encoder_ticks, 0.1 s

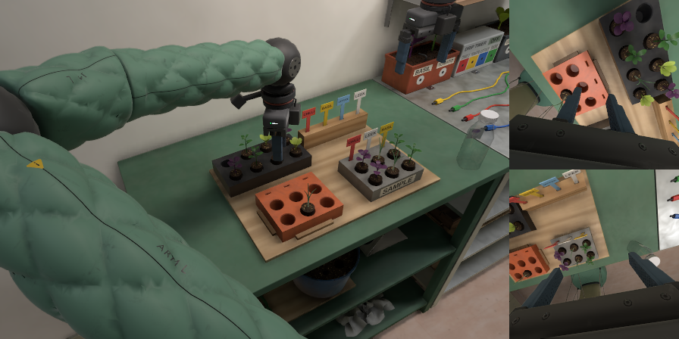R joints 120 51 -98 108 -68 98 -122, 701 -241 298, 0 0 -100, 0 -100 0, 110. L joints 127 37 -121 112 115 -74 119, 700 124 173, -1 0 -100, 82 -57 0, 42. Torso joints 558. Camera 124 388 670, 71 -25 -66, -38 -92 -6
3410,2623,929,3275,1275,3165,655,110,3496,2470,674,3319,3361,1202,3398,42,558

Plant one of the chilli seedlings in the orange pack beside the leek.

3411,2623,930,3275,1275,3165,655,110,3471,2458,671,3249,3351,1192,3331,42,557
